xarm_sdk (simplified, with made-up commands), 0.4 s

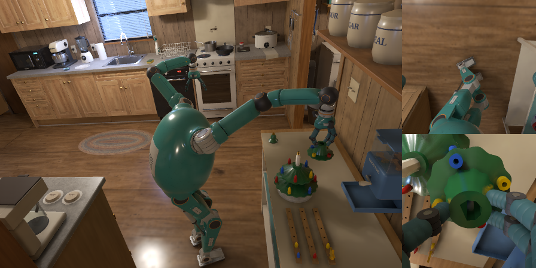R 516 -485 293, 1 0 -100, 100 -6 1, 33, tips 0 -26 145, 12 24 146, -12 24 146. L 237 524 269, 0 0 -100, 89 -46 0, 126, tips 0 75 145, 12 -74 147, -12 -74 147. Base. Camera -233 -1244 1000, 21 82 -53, 94 -32 -12
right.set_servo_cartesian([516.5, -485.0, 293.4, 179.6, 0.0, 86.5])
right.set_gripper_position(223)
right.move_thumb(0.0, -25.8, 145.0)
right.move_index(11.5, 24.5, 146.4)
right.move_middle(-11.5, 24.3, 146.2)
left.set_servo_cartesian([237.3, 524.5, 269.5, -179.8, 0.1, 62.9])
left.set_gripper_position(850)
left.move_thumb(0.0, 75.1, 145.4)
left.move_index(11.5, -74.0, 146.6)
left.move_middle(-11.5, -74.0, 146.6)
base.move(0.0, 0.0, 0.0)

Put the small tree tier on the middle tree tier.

right.set_servo_cartesian([483.2, -471.8, 327.9, 180.0, 0.0, 69.1])
right.set_gripper_position(122)
right.move_thumb(0.0, -2.9, 136.5)
right.move_index(11.5, 5.7, 140.5)
right.move_middle(-11.5, 6.6, 140.4)
left.set_servo_cartesian([237.2, 524.6, 269.7, -179.8, 0.0, 62.9])
